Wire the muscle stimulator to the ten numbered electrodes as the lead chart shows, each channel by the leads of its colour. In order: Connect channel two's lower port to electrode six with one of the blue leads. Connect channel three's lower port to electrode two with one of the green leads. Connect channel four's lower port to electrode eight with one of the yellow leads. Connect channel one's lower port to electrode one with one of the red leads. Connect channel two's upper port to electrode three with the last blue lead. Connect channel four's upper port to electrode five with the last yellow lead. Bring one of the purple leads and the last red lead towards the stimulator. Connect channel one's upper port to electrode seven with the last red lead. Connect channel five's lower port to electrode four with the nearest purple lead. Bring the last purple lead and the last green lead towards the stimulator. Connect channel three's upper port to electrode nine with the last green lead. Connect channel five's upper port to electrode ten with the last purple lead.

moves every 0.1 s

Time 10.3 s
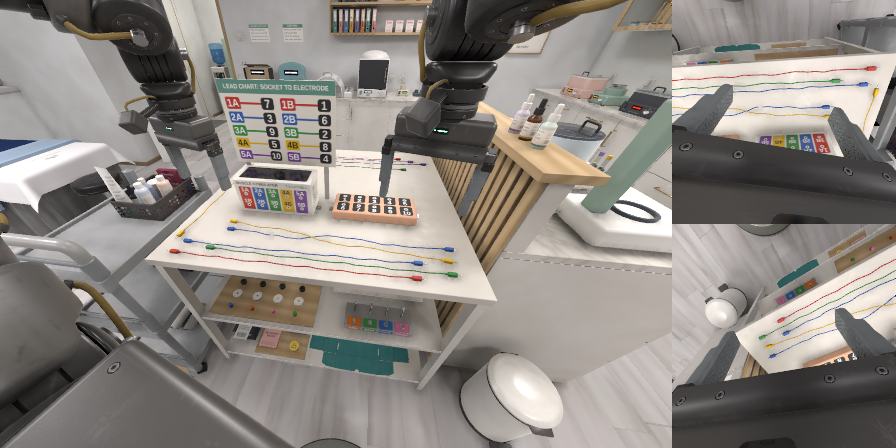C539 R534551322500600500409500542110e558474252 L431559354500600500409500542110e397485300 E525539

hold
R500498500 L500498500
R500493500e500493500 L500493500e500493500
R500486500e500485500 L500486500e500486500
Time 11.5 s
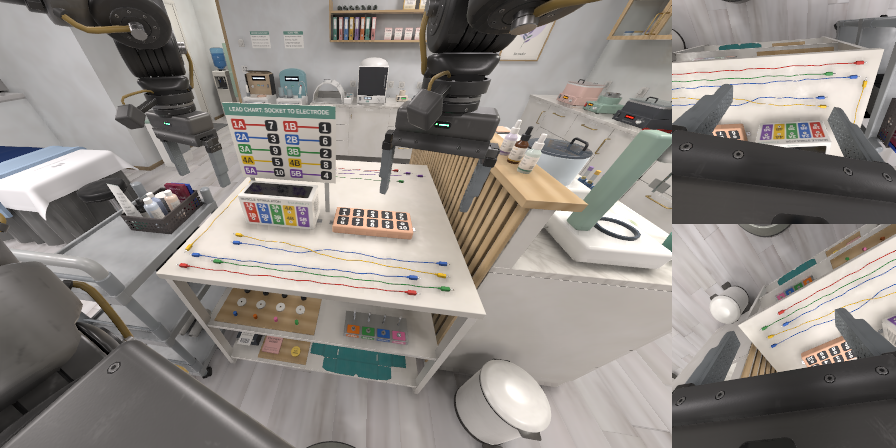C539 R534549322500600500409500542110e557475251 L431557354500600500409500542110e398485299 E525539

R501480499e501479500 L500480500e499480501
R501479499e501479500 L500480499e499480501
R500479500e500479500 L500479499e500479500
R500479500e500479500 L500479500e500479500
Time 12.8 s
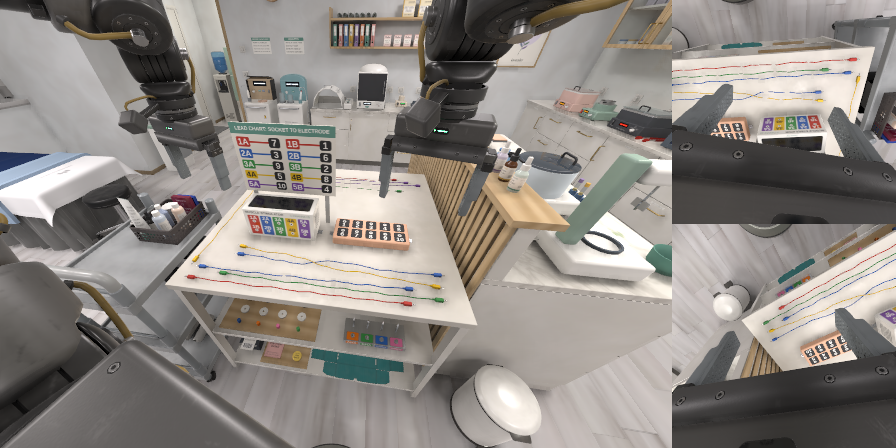C539 R534551322500600500409500542110e558474252 L430559354500600500409500542110e397485300 E525539

B500500511
B500500521
L498500499 B500500531
B500500541
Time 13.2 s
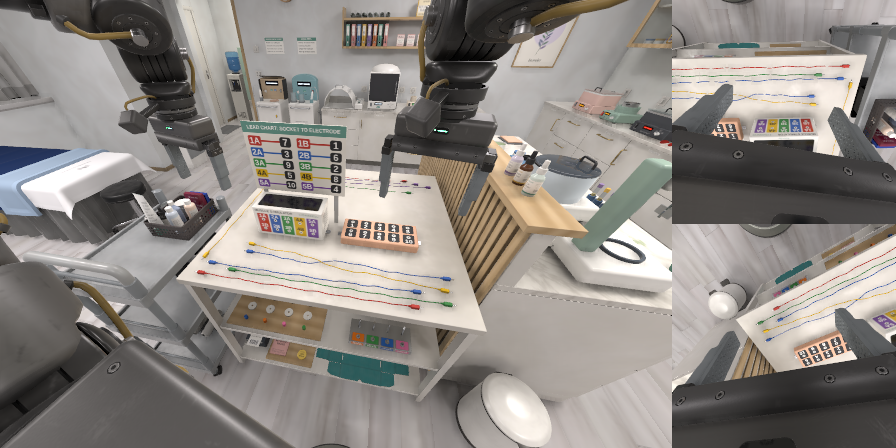C539 R534551322500600500409500542110e557474252 L430559354500600500409500542110e397485300 E525539

R498499500 B500500550
R498499500 B500500556
L499500499 B500500563
B500500569
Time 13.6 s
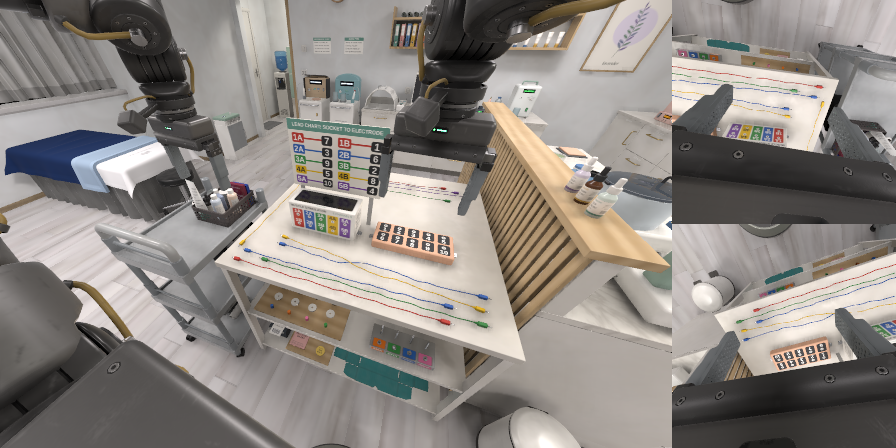C539 R534550322500600500409500542110e557475252 L430559354500600500409500542110e397485299 E525539

R499500499 B500500573
B500500578
B500500580
L499499499 B500500580
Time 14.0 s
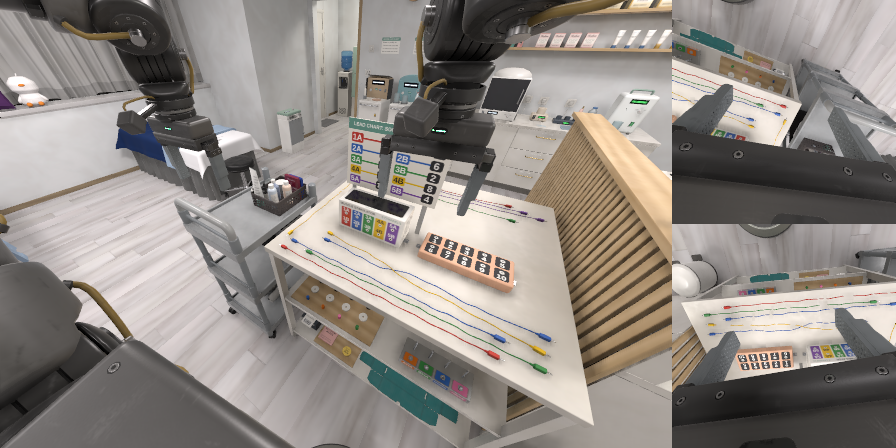C539 R534551322500600500409500542110e557475252 L430559354500600500409500542110e397485299 E525539

B500500579
B500500578
B500500575
B500500571
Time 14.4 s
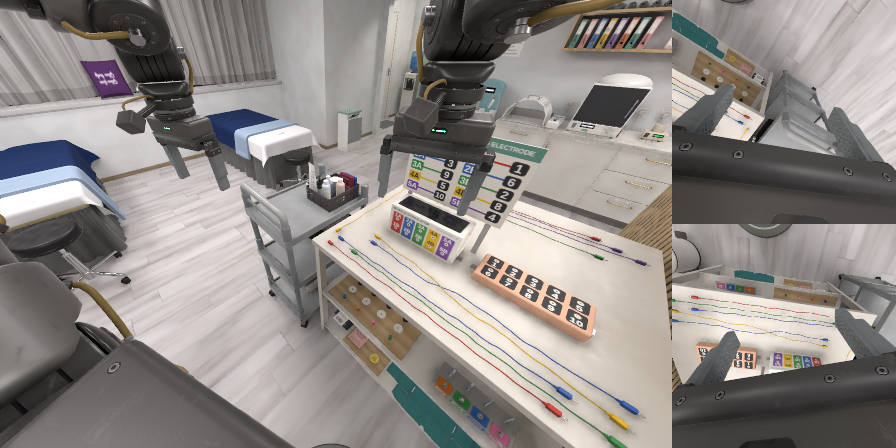C539 R534551322500600500409500542110e557475252 L430559354500600500409500542110e397485299 E525539

B500500566
L501500500 B500500560
B500500552
B500500543
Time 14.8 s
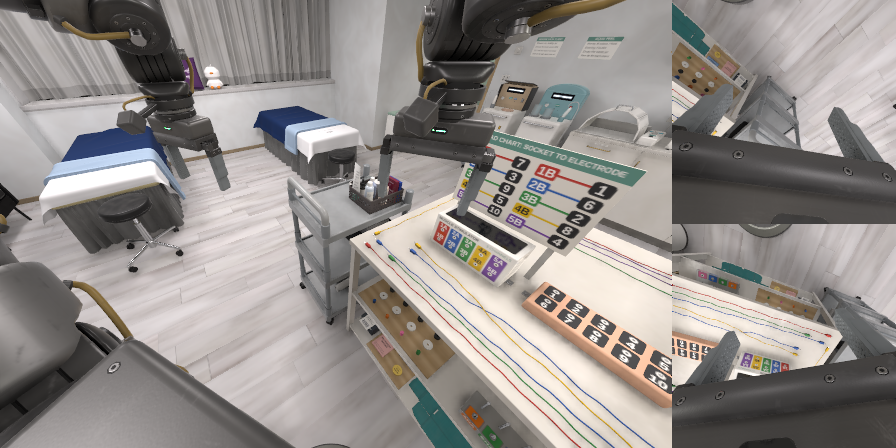C539 R534551322500600500409500542110e558475252 L430559354500600500409500542110e397485299 E525539

R503500500 L502499500 B500500534
B500500525
B500500516
R502500499 L503500500 B501500506
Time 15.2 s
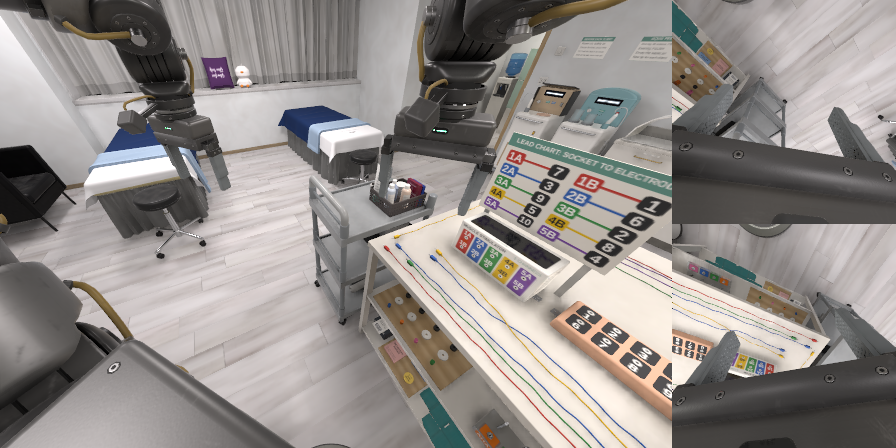C539 R534551322500600500409500542110e558475252 L430559354500600500409500542110e397485300 E525539

B509500500
B523500499
B537500499
B548500499
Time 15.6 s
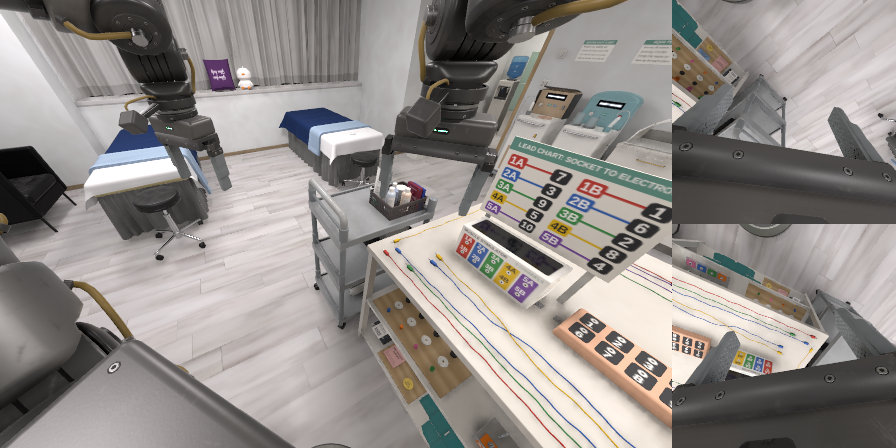C539 R534550322500600501409500542110e558475254 L431559354500600501409500542110e398485302 E525539

B556500499
B558500500
B556500500
B549500499
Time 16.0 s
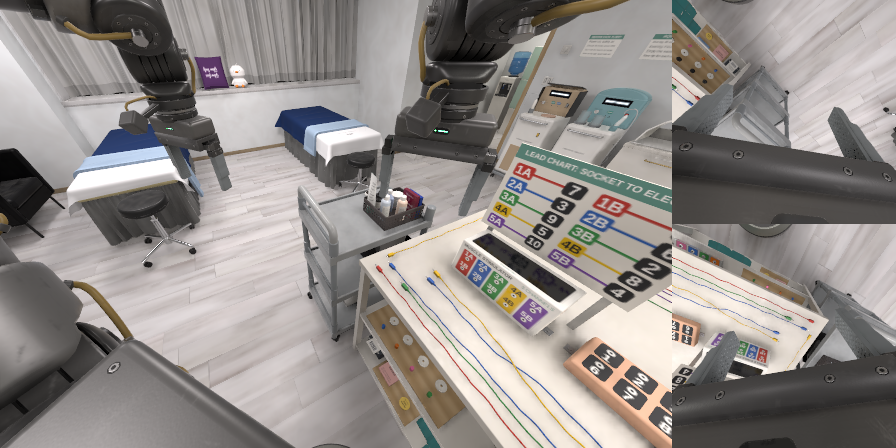C540 R534551321500600500409500542110e557474251 L431560354500600500409500542110e397485298 E525539

B539500499
B526500500
B511500499
B502500493
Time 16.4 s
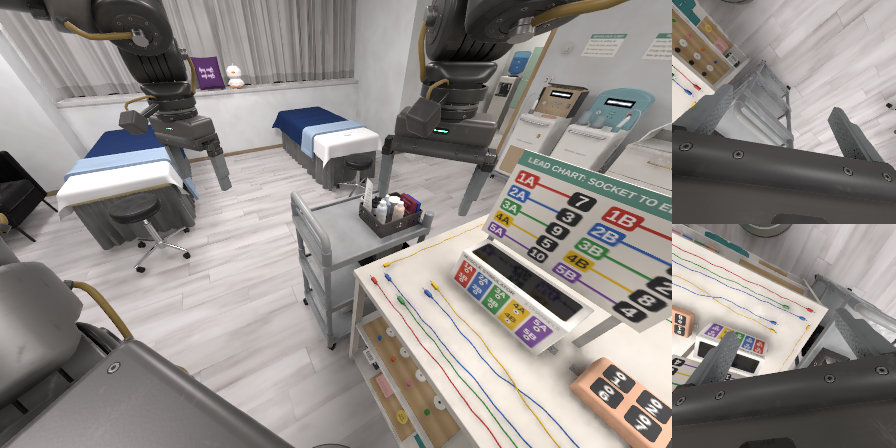C540 R534551321500600499409500542110e557474250 L430560354500600499409500542110e396485298 E525539

B499500483
B499500470
L503499501 B499500458
B500500447
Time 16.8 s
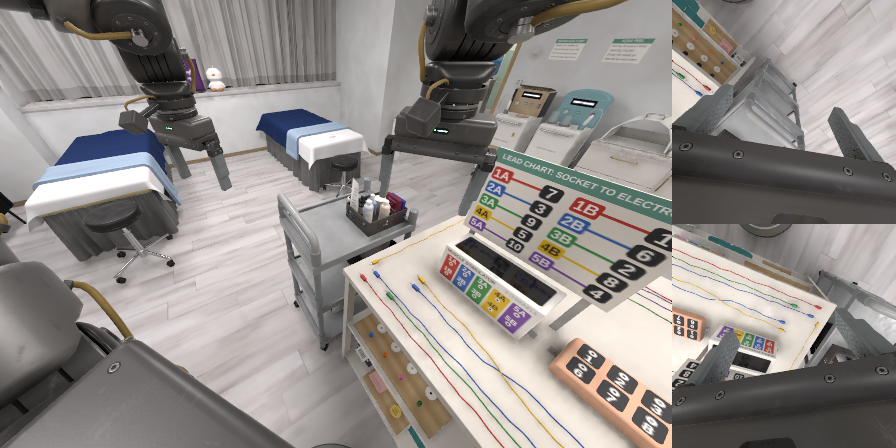C539 R534550322500600500409500542110e558475253 L431559354500600500409500542110e398485301 E525539

R504501503 L504501503 B500500438
L502500500 B500500432
R501499497 L501499498 B500500427
B500500425
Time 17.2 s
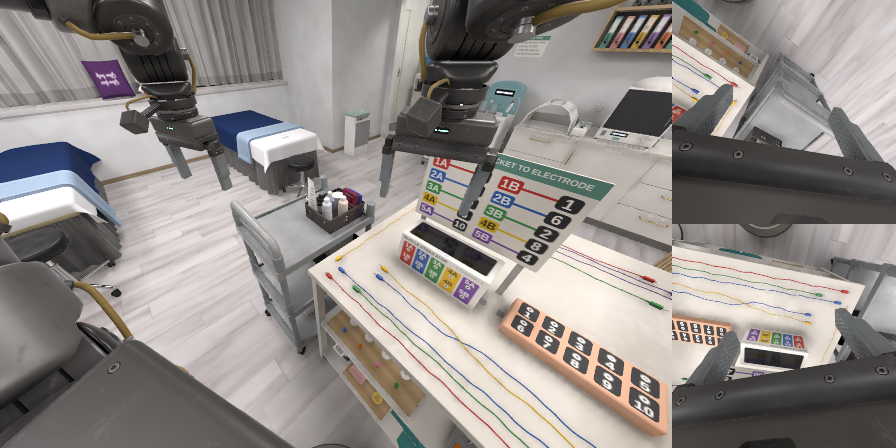C540 R535551322500600500409500542110e558474252 L431559354500600500409500542110e398485300 E525539

L501499499 B500500424
R501500500 B500500426
B500500431
B500500437
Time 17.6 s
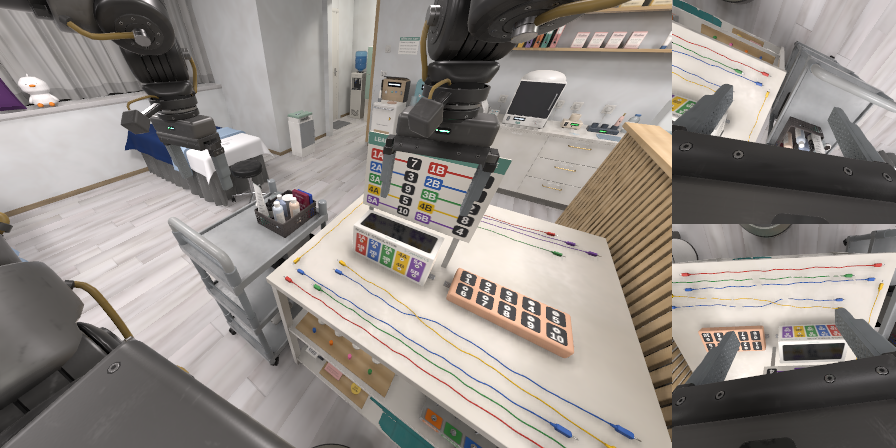C540 R535551321500600500409500542110e558474251 L431559354500600500409500542110e397485300 E525539

B500500444
L499499498 B500500455
R498499499 L498500498 B500500466
B500500478
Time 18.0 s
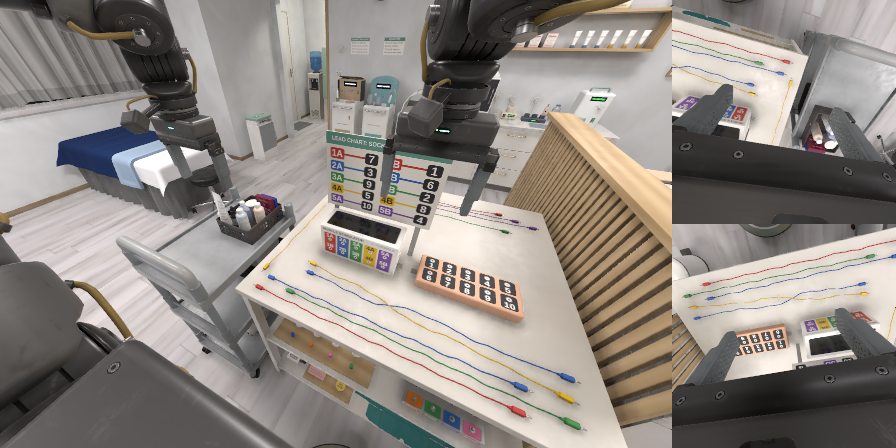C539 R535550321500600500409500542110e557474252 L431559354500600500409500542110e397485300 E525539

R498500501 L498500500 B500500491
R497500501 L497500500
R498500500
hold
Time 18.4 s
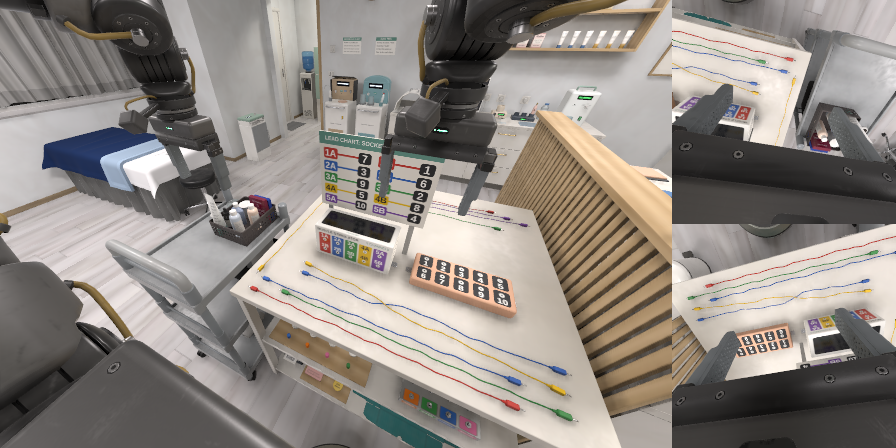C539 R534551322500600500409500542110e558475252 L431559354500600500409500542110e397485300 E525539

hold
hold
hold
hold
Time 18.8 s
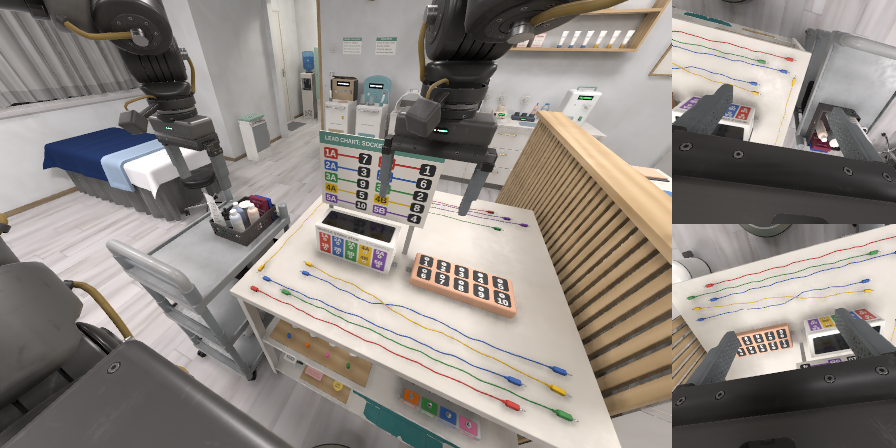C539 R534551322500600500409500542110e557474252 L430559354500600500409500542110e397485300 E525539

hold
E493502
E471507
E441513
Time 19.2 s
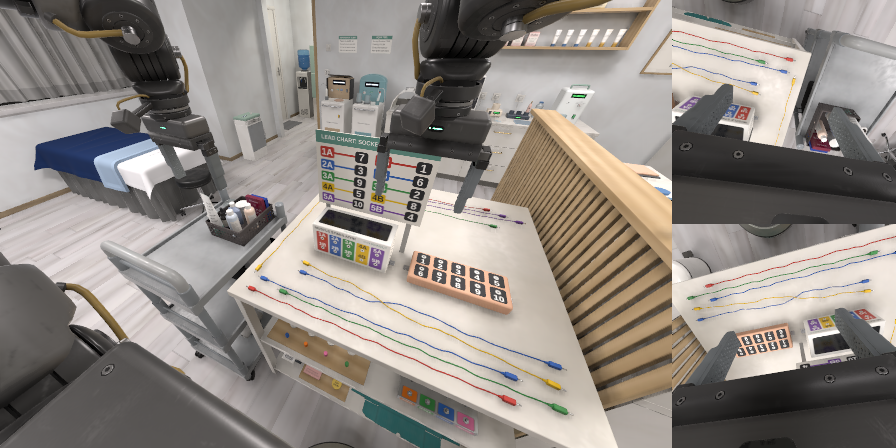C540 R531550323500600500408500538110e557474254 L426559352500600500408500538110e395485296 E523540

E418519
E414520
E433516
hold
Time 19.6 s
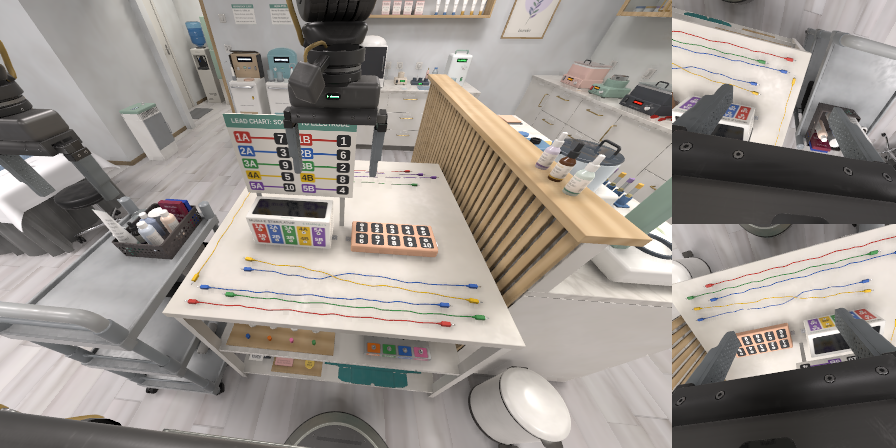C544 R497548328500600500400500505110e544472272 L388557320500600500400500505110e377483258 E503544

hold
hold
hold
hold
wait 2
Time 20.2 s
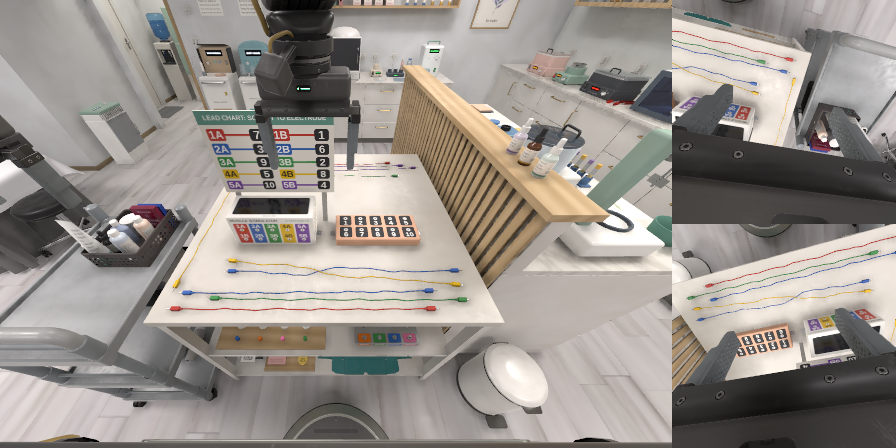C545 R491548328500600500400500500110e541472274 L383557314500600500400500500110e376482251 E500545

hold
L500500499501500499500
L498500499501501498500
L496501498502501497500
L495502497504501496500
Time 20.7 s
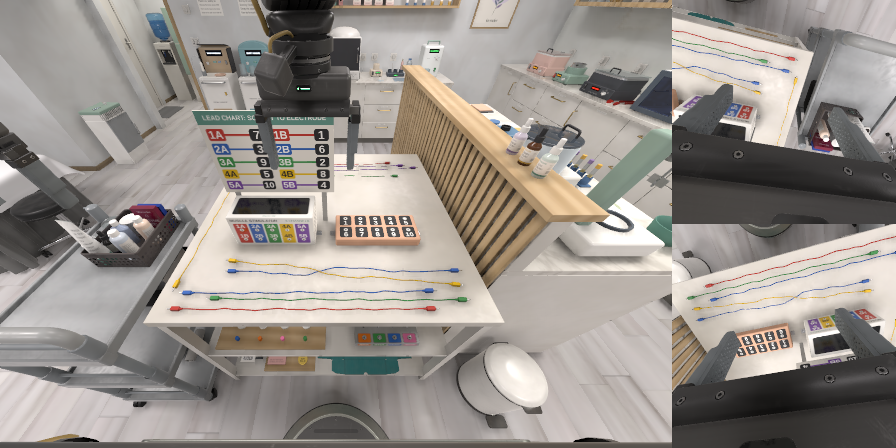C545 R491548328500600500400500500110e541472274 L382557314503600502400503501110e373484249 E500545

L495503496505502494500e485510483
L495504496506503493500e483513481
L495506497507503491500e480518479
L496507497508504490500e476523478
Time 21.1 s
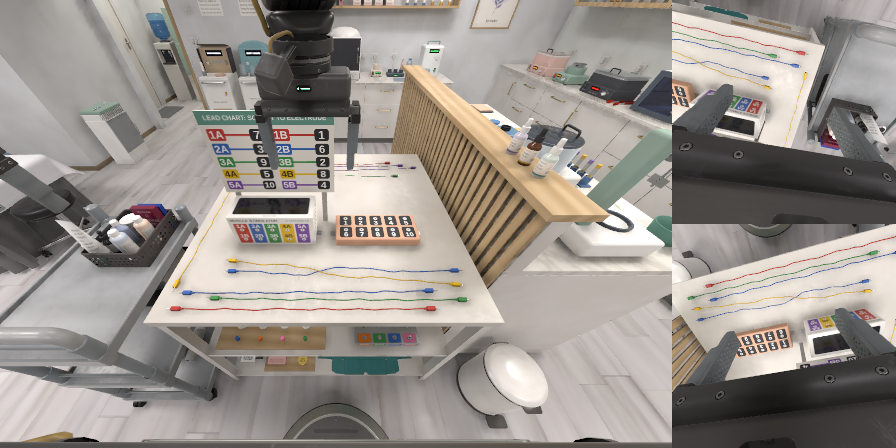C545 R491548328500600500400500500110e541472275 L380559312513599510401512505110e366489241 E500545

L499508498509505489500e475527477
L501509500511506488500e474533477
L505510503512507487500e473538479
L510510505514509486500e474543482
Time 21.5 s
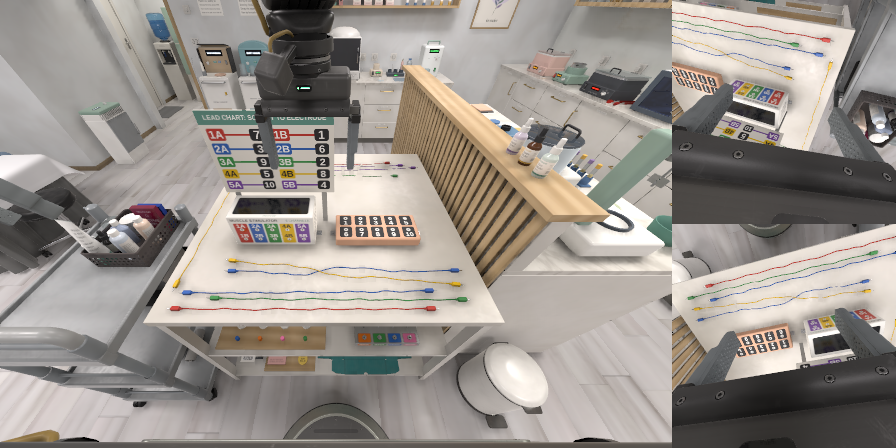C545 R491548328500600500400500500110e541472275 L381563312531592523405528516110e355503232 E500545

L514511507515510485500e474550486
L518514509514510485500e476554491
L520520510512509485500e479556499
L520529510508507486500e483557506
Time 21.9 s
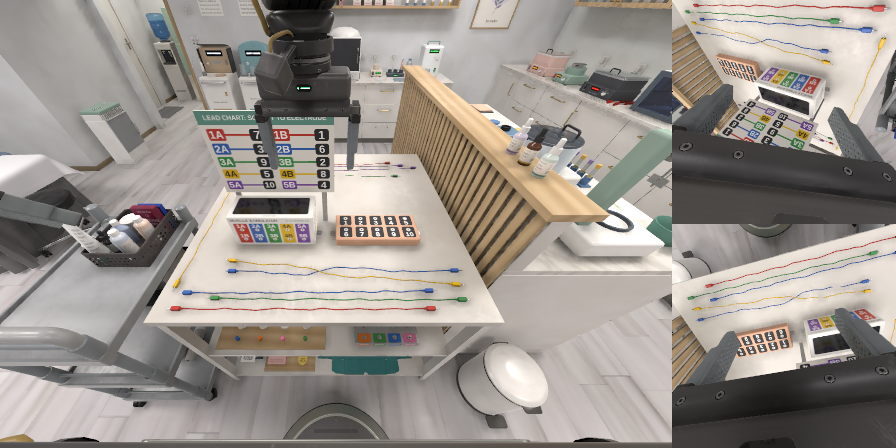C545 R491548328500600500400500500110e541472275 L387569316553577534417542536110e345525228 E500545

L521540509502505488500e486558514
L524548508498504490500e491557521
L532550508496506491500e495553528
L542548509495509493500e500548536
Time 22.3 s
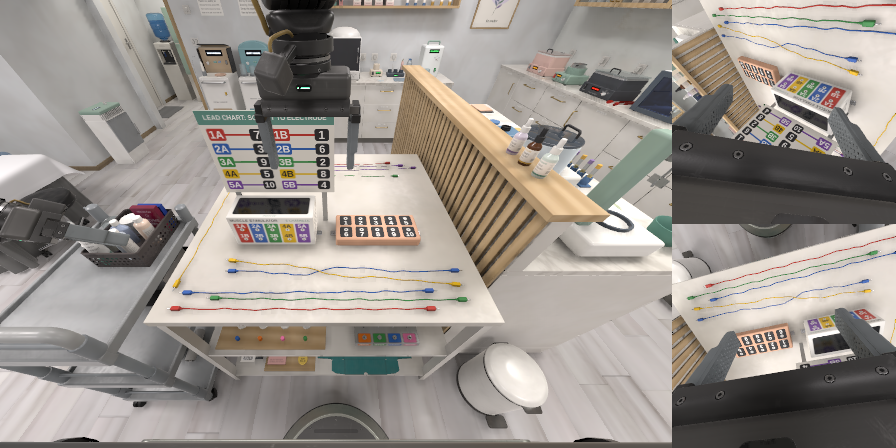C545 R491548328500600500400500500110e542472275 L398587319568567529428555542110e341548236 E500545

L549545508495511495500e504542543
L557541507496514497500e510537548
L559537503496516500500e514529554
L561533501497518503500e520523558
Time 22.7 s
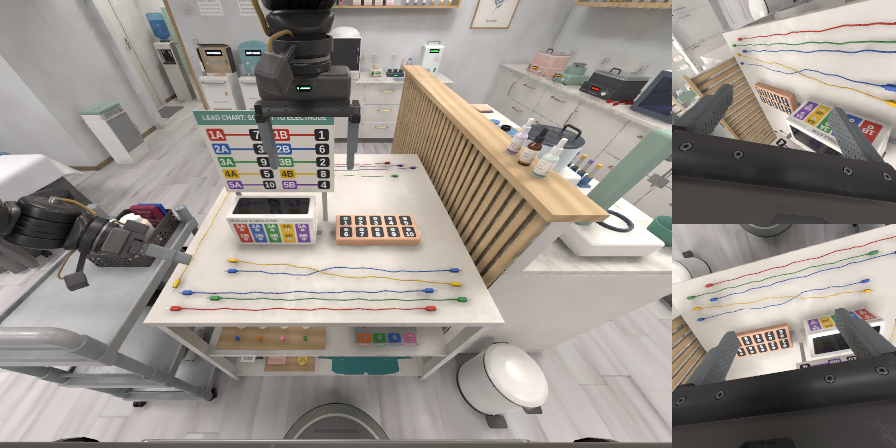C545 R491548328500600500400500500110e541472274 L420605322575565510440561551110e345564256 E500545

L560529498499519506500e524514560
L555526495500520509500e527502558
L549524492501521511500e531494559
L540522491502521514500e535486558
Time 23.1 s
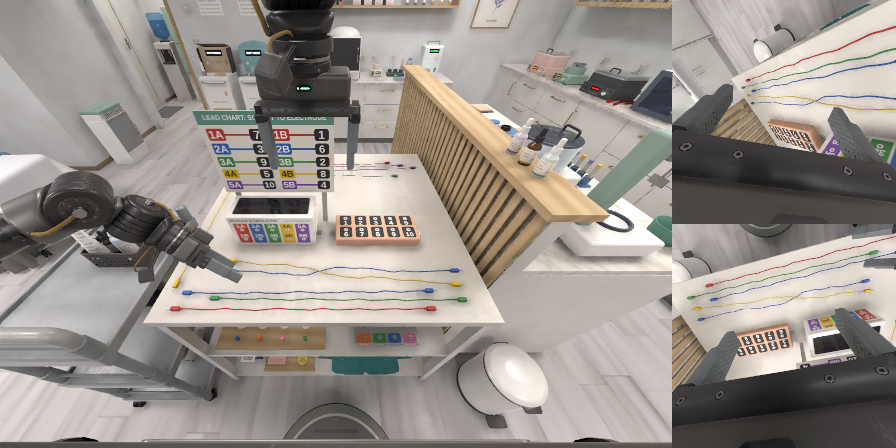C545 R491548328500600500400500500110e541472274 L443617321567573489450555567110e356566281 E500545

L531520491503521517500e538476554
L520518493505521519500e540469549
L508516495506520520500e539465543
L499513499507518521500e540461536
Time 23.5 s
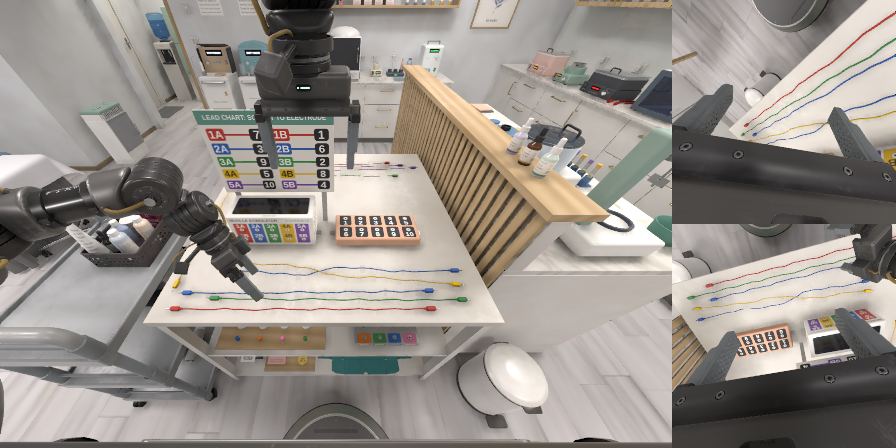C545 R491548328500600500400500500110e541472274 L452625318540589478461539584110e372555302 E500545

L490509503508517522500e541458530
L481506507508516523500e540457524
L475502509508515523500e541459519
L470499510507513523500e538461514
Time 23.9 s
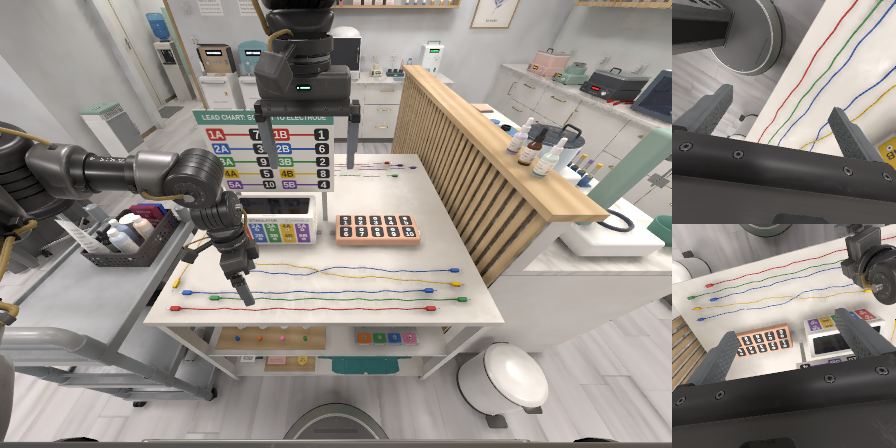C545 R491548328500600500400500500110e541472274 L445628320505598483473518595110e389537312 E500545

L466496510506512522500e534463509
L465494510504512520500e531469506
L464492510503511518500e529471503
L466490509502509517500e526476502
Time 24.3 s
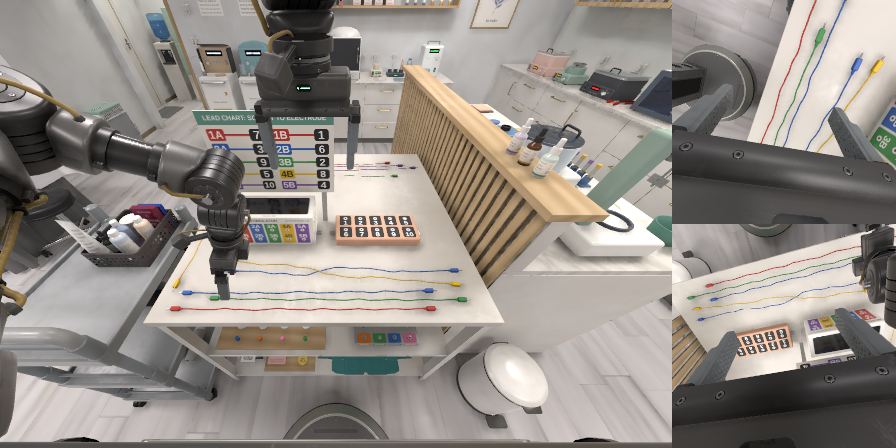C545 R491548328500600500400500500110e541472275 L431626325474596491487506599110e402524315 E500545

L468488509502507516500e524479501
L471486509502506514500e522480499
L475486508501505512500e519484499
L480487507501504511500e515487499
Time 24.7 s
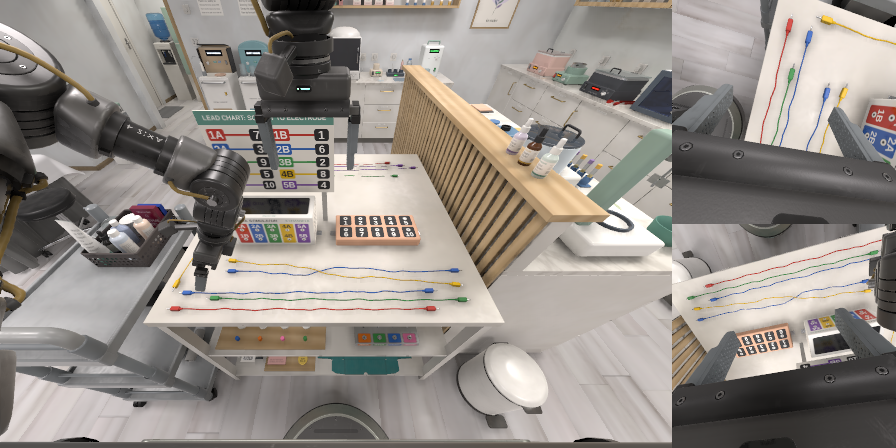C545 R491548328500600500400500500110e541472275 L418620328455589496495501600110e410516315 E500545

L483489505501503509500e513491499
L487491504501503506500e509491498
L492494502500502504500
L497497501
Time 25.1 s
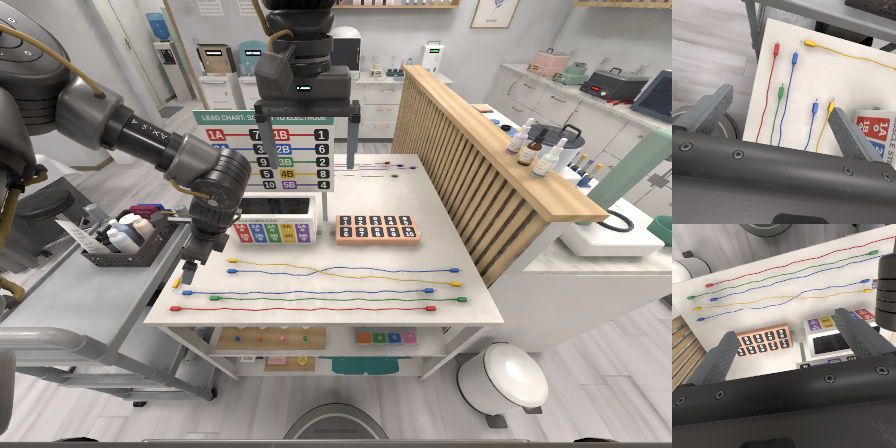C545 R491548328500600500400500500110e541472274 L413617330446584499499500600110e414512314 E500545

hold
hold
L500500500
hold
R502501500500500500460 L500500500500500500460
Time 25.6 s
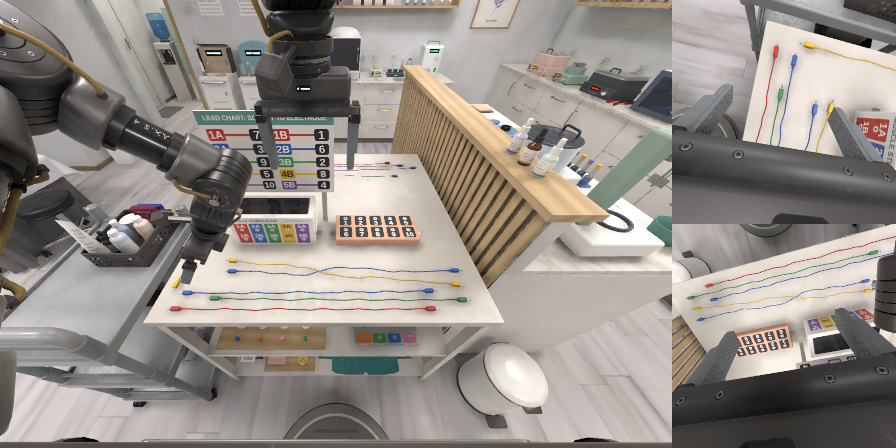C545 R491548328500600500400500500110e541472275 L413616330446584499499500600110e415512314 E500545

R509509501500501500460 L498502500500500500460
R517518502500503500460 L497505501500500500460
R526528504501505499460 L496507501500500500460
R532534505501507499460 L495507502500500500460
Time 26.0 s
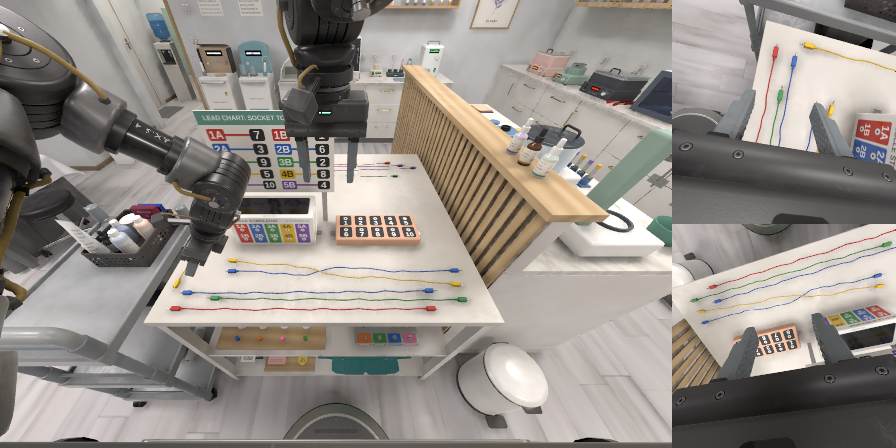C545 R499557329501600501400501505055e546472277 L411618330446584499499500600056e414514315 E500545

R535538505501508499460e523505517 L494508502501500500460
R537539505502509499474e526509522 L493509502501500500472
R537541505502511498500e528513526 L492511502
R537541506502512498500e528517528 L491512502
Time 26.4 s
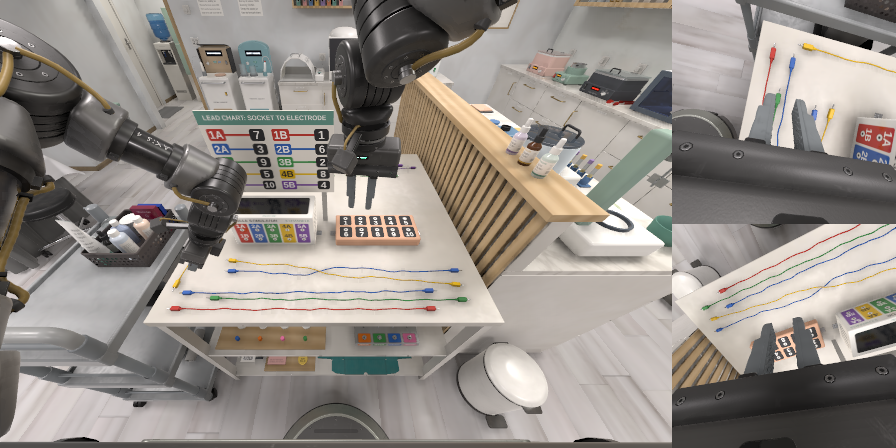C545 R514574331503600502402502519021e556476286 L408623331446584500499500600021e412517316 E500545

R537541506502513497500e529521530 L491513502
R537540506502515497500e530525531 L490513503
R536540505503516497500e529527530 L489514503
R537541505503517497500e530531529 L489515502
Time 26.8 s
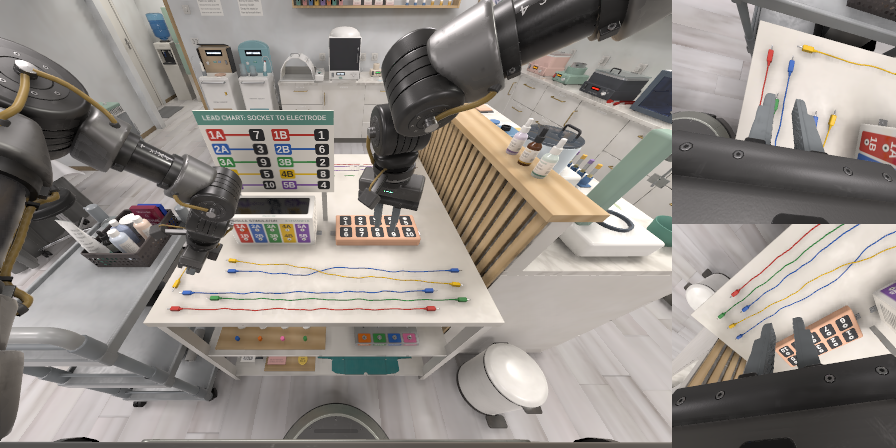C545 R530591334507600505409505540021e569486299 L403629332446584500499500600021e409521317 E500545

R535540504503518497500e529534528 L490515502
R533537504503518497500e526535525 L490515502
R530535505503518497500e523535522 L489514503
R528534504503518497500e520534519 L489515503
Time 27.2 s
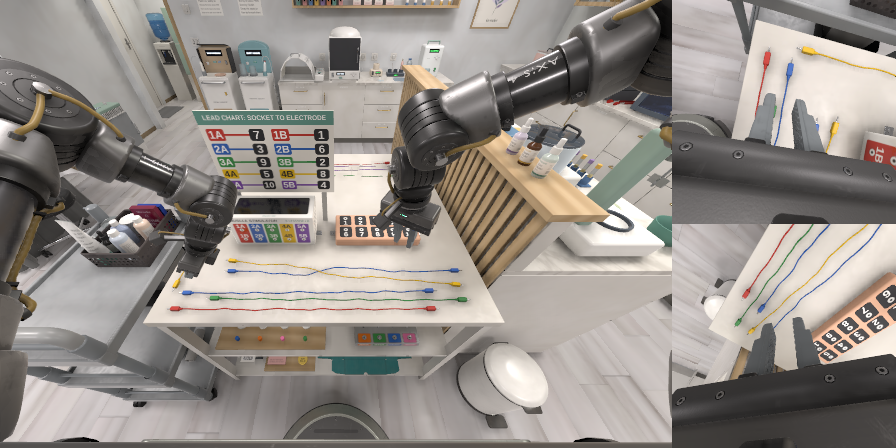C545 R543607336512599506423506563021e580500309 L399635334446584500499500600021e406526318 E500545

R526531503503519497500e519534517 L489515502e491516501
R525529503503519497500e516532514 L489515502500499500500e489517501
R523528503503518497500 L490515502e487519500
R522527503503518497500 L490515502e486521499
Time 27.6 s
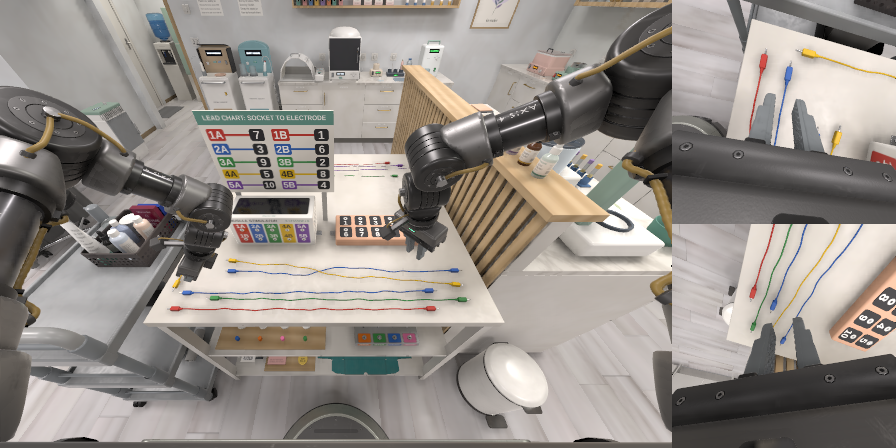C545 R553619337518598506442506582021e587514315 L395641334446584499498500600021e402533318 E500545

R520526503503518497500 L489515502e489517499
R519525502503519497500 L489515502e491515499
R517523502503518497500 L490515502e491517499
R516522502503518497500 L492515502e489520498
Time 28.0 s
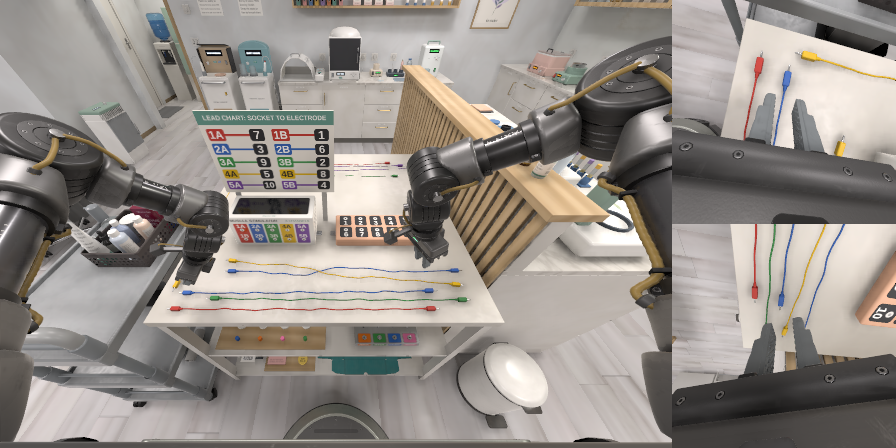C545 R561630338524597504467504594021e588522319 L390648335446584499498500600021e398541317 E500545

R514522502503518497500 L491514501e491517498
R512521502503518497500 L492513501
R510519501503517497500 L493512501
R508515500503515498500 L494510501
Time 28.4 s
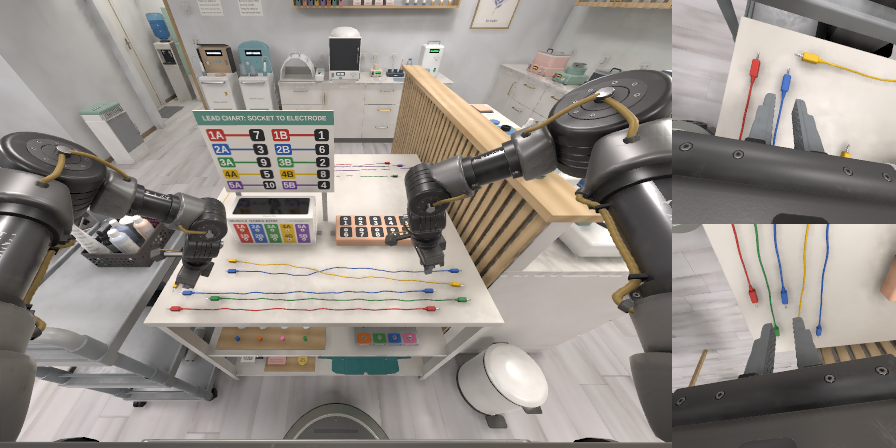C545 R566638339528596501492501600021e588530321 L387653336446584499498500600021e395547317 E500545

R504509500502509499500 L496506501
hold
L500500499
hold
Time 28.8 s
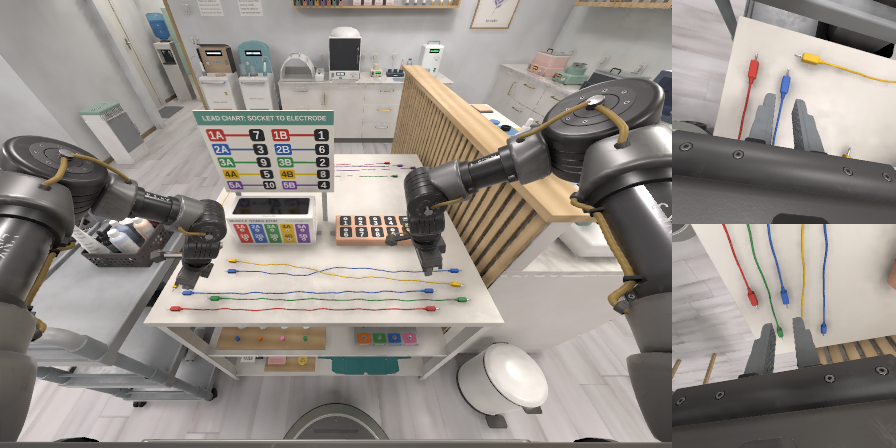C545 R567640339529596501497500600021e588532322 L386654336446584499498500600021e395548317 E500545

hold
R501509500500500495500 L499502500
R503520500500500490500 L498505500e495509498
R503527500500500486500 L496507501e495511498
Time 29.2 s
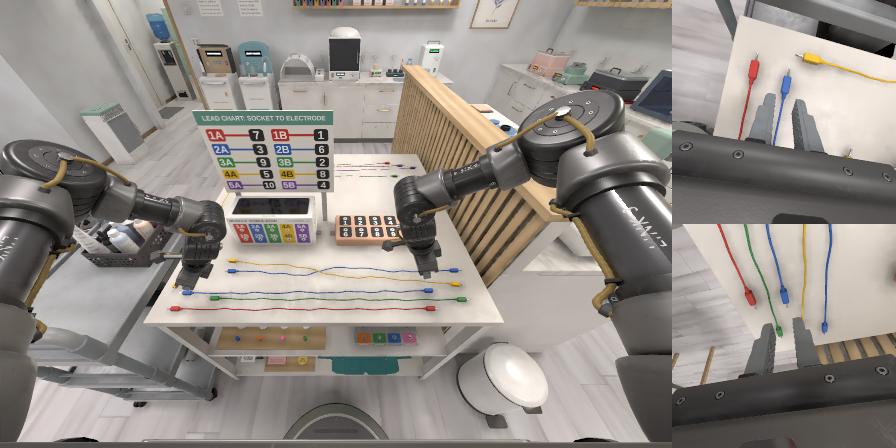C545 R567645339538593501497500600021e582535324 L386655336446584499498500600021e393549317 E500545

R502528501501500484500 L496507501e495510498
R502528501501501484500 L497506500e497508499
R503526500501501486500 L498505499
R503522499500500489500 L499504500
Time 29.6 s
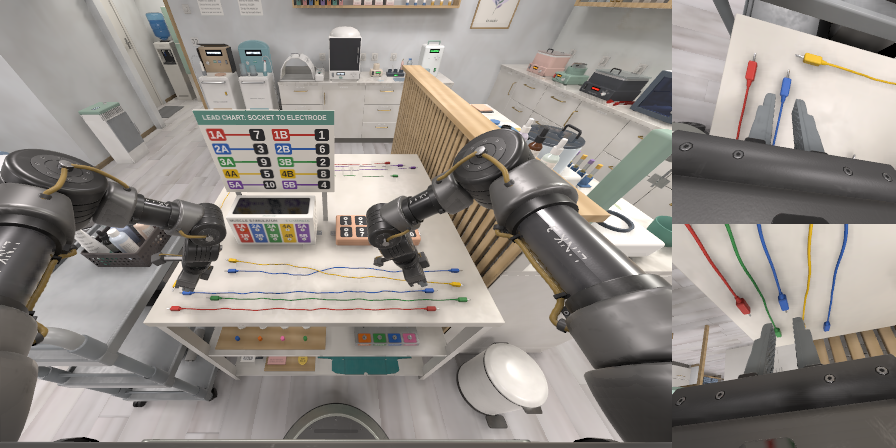C545 R569656339556583501499500600021e566549327 L385658336446584499498500600021e392552316 E500545

R502516500500500491500 L499503500
R501509500501500494500 L499502500
hold
hold
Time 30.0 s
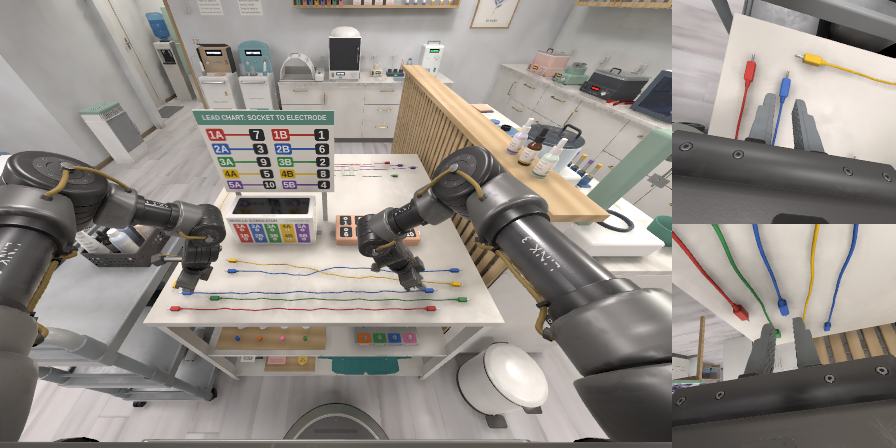C545 R569659339562579501499500600021e559556326 L384659336446584499498500600021e392553316 E500545

hold
hold
hold
R507508500 L495509501
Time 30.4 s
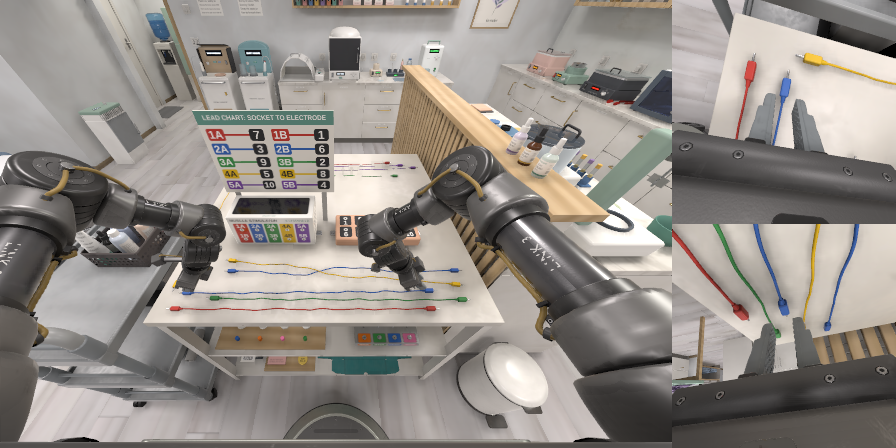C545 R569660339562579501498500600021e558556326 L384659337446584499498500600021e392553316 E500545

R513516500 L490518502e495516497
R515519500 L488521502e491523494
R514517501 L490519502
R512515501 L490516500
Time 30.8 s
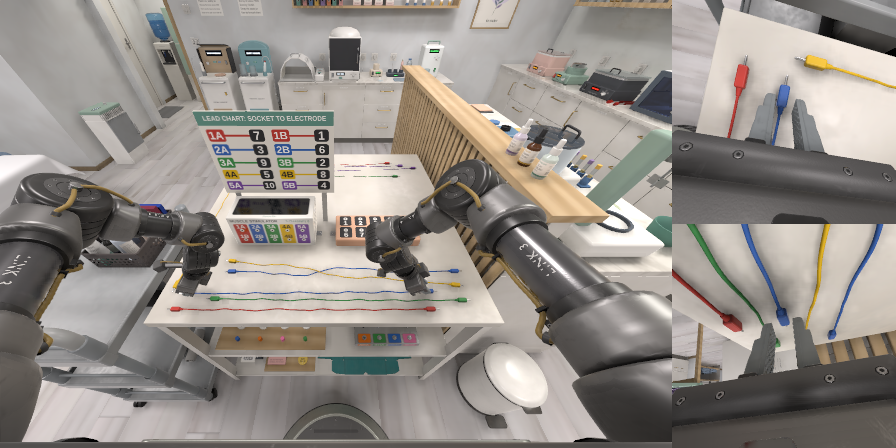C545 R575668340562579501498500600021e561562326 L380668337446584499498500600021e390561314 E500545

R509512500 L492513500e495513496
R507508499 L494508500e495512496
R504505500e506506500 L497505500e496508496
R502502500 L498502500e496504497
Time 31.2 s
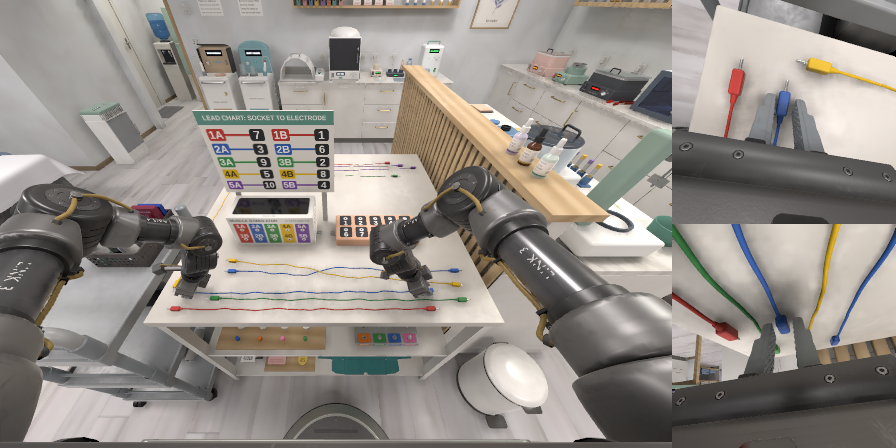C545 R577670340562579501498500600021e564565326 L378671337446584499498500600021e388565313 E500545

hold
hold
R500500500500500500479 L500500499500500500479
hold
hold
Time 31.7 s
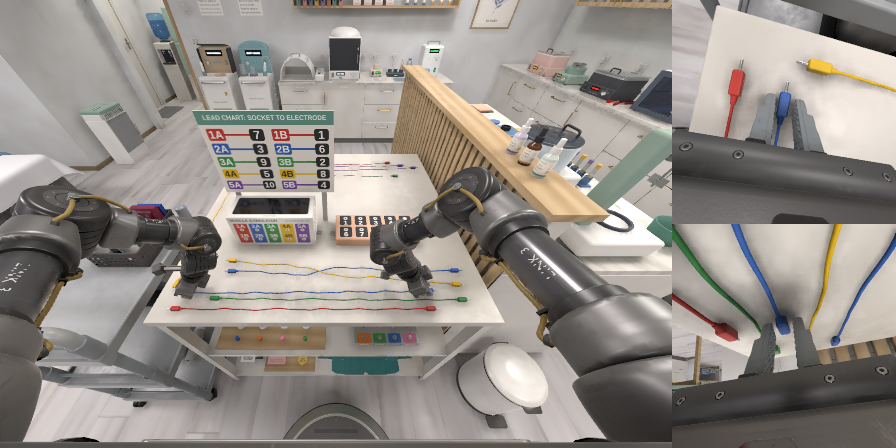C545 R578670340562579501498500600015e564565326 L377671337446584499498500600014e387566312 E500545

hold
hold
hold
R500498500 L501498500
R498490501 L503491501
